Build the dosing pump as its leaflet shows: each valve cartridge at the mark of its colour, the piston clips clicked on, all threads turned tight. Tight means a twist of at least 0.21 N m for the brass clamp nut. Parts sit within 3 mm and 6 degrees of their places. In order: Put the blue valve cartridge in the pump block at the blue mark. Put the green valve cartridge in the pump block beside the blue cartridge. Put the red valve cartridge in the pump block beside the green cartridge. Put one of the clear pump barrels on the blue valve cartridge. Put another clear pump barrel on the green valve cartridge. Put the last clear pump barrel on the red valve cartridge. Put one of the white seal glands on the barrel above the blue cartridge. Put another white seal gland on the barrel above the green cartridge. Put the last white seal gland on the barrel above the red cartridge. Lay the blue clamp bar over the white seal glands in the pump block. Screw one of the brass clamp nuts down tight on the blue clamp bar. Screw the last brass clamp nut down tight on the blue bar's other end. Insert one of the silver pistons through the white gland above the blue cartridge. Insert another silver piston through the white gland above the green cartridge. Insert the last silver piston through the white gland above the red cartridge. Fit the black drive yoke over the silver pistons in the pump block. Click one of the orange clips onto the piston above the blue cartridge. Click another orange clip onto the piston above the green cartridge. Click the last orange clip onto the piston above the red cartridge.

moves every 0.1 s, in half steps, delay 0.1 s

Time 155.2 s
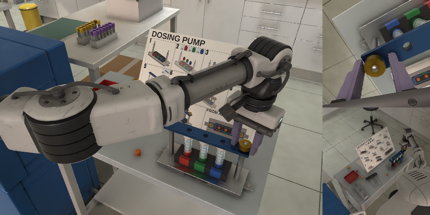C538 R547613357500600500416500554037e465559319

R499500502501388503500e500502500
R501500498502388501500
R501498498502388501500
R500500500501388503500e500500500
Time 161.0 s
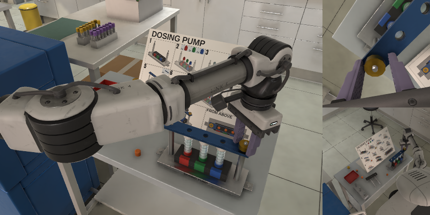C538 R547612357500600500443500582037e465559319

R500500500499428502500
R500500500499464502500
R499500502500488500500
R497500503
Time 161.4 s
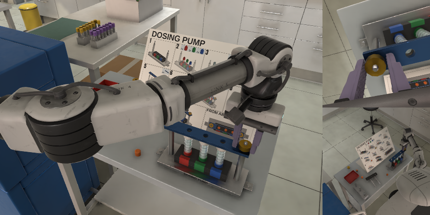C538 R547612357500600500414500551029e465560319

hold
hold
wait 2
R497500503500544500500e500494500
R497500503501586498500
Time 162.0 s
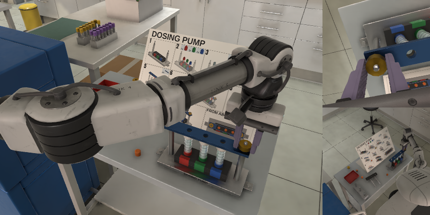C538 R547612357500600500414500552029e465560319

R497500503501608498500
R497500503498612499500e500496500
R497500503498612499500
R497500501499612497500
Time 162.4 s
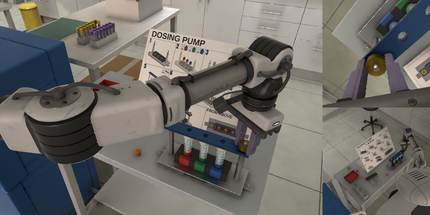C538 R547612357500600500463500593028e465559319

R497500501499612497500e501494498
R497500501498614499500
R497500501498614499500
R497500501498612499500e500496500
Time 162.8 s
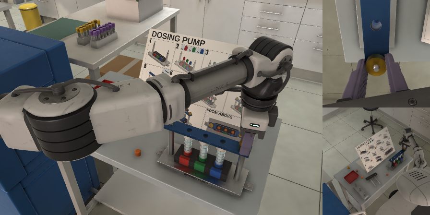C538 R547613357500600500548500587027e465559319

R497500501498612499500
R497500501498612499500
R497500501498612499500e500494500
R497500501498612499500
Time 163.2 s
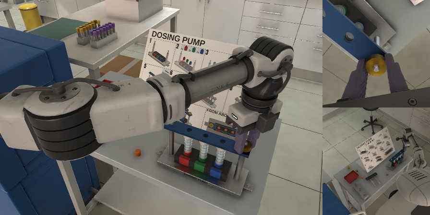C538 R547613357500600501596500528027e465558319

R497500501498614499500
R497500501498598499510e499496497
R496500501498526499500
R496500501500446500500
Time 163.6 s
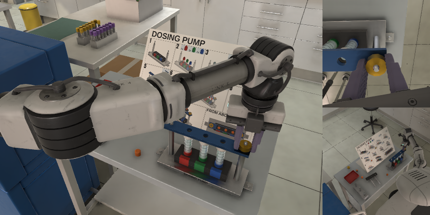C538 R547613357500600501592501461027e465558319

R496500501499400502500
R496500501499390502500e502502501
R497500501501390503500
R497500501501390503500e500498500
